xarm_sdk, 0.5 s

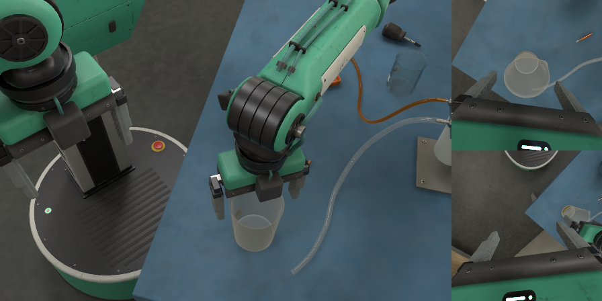R 484 -132 306, 0 0 -100, 0 100 0, 110. L 574 71 117, -1 1 -100, 34 94 0, 110. Camera 828 -177 744, -46 35 -81, 61 80 -1
right.set_servo_cartesian([483.5, -131.5, 305.7, -180.0, -0.1, 180.0])
right.set_gripper_position(850)
left.set_servo_cartesian([574.1, 71.3, 117.5, 179.7, -0.5, 159.8])
left.set_gripper_position(850)

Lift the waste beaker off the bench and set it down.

right.set_servo_cartesian([483.3, -131.4, 305.3, -180.0, -0.1, 180.0])
left.set_servo_cartesian([573.6, 71.1, 81.1, 179.7, -0.4, 159.8])
